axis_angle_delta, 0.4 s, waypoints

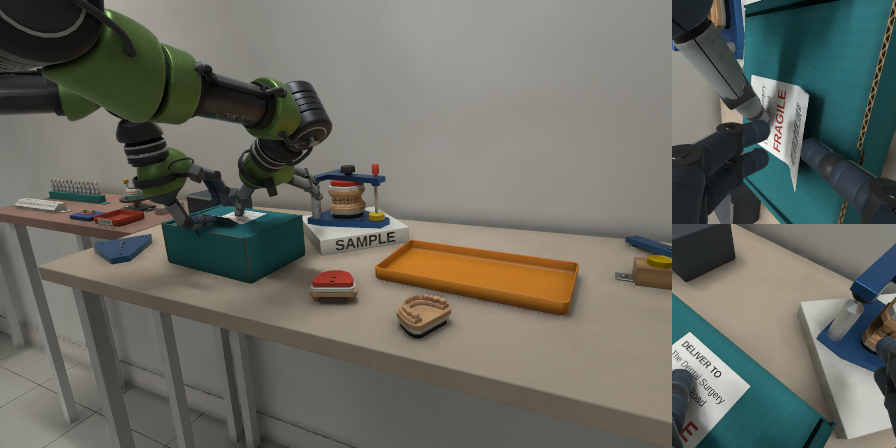R 657 -103 106, 65 41 -64, 65 -74 18, 126, tips 0 -77 145, 12 74 147, -12 74 146. L 554 -41 108, 74 -2 -67, -67 1 -74, 21, tips 0 20 145, 12 -19 147, -12 -18 147. Base. Camera 62 -630 287, 80 54 -29, 54 -84 -6

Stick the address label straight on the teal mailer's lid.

right position: 0.1 -0.1 -0.3; rotation: -0.78 -0.55 -0.30 1.4; gripper: 11.8; thumb: 0.0 0.7 0.2; index: 0.0 -0.1 0.0; middle: 0.0 0.0 0.0
left position: -0.2 0.0 0.1; rotation: 0.16 0.97 0.21 0.2; gripper: 1.9; thumb: 0.0 -0.3 0.0; index: 0.0 0.0 0.0; middle: 0.0 0.0 0.0
base: 0.0 0.0 0.0
